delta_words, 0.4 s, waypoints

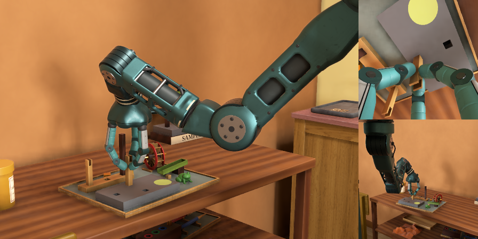R -114 334 1108, -4 100 4, -22 3 -97, 7, tips 0 -13 151, 8 5 150, -11 7 151. Camera 412, 0 21 98, 100 0 0

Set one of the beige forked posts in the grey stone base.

R left 2 down 5 tipright 1 close 7t499518490i486490490m519484486
